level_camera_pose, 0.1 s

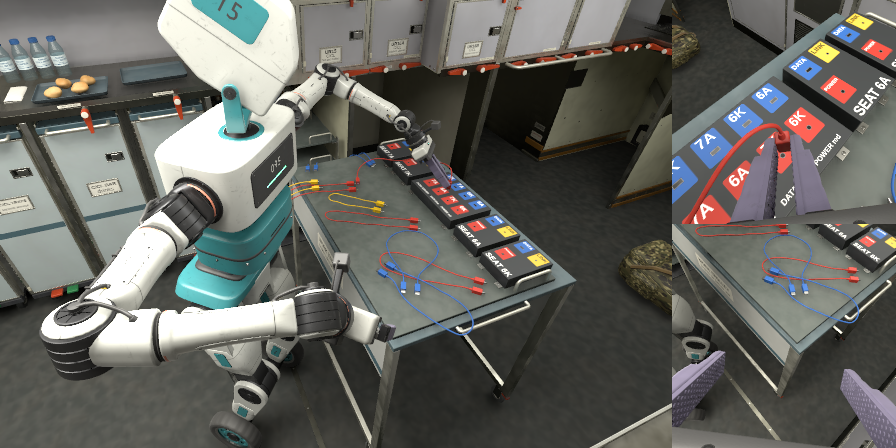R 51 660 499, 28 78 56, 90 0 -44, 128. L 392 801 1184, 61 74 -30, -32 -11 -94, 15. Base. Camera 1728, 1 64 77, 100 -1 0
R513665375528578556590500456128 L598700546561574470468489406015 B500500500

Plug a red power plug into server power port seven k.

L599704545563573474463499407000
